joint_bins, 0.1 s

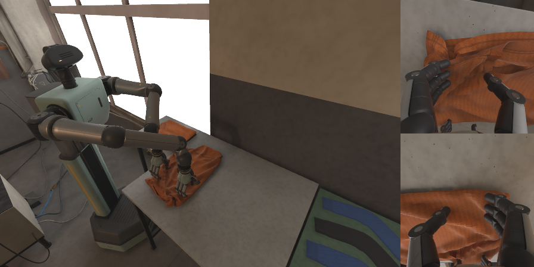R joints 91 7 -127 46 -62 26 -108, 680 -162 52, -1 1 -100, -45 -89 -1, 65, tips 0 -42 145, 23 41 146, 0 41 146, -23 41 146. L joints 90 -3 -112 80 -69 4 57, 496 -66 54, 0 0 -100, 45 90 0, 65, tips 0 42 145, 23 -40 147, 0 -41 147, -23 -41 147. Torso joints 760. Base. Camera 901 -808 924, -16 79 -59, 98 17 -4

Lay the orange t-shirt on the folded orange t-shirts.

126 127 127 125 129 129 128 132 128 128 128 128 128 128 128 128 128 128 128 128 126 128 127 126 129 127 127 125 128 130 128 128 128 128 128 128 128 128 128 128 128 128 128 128
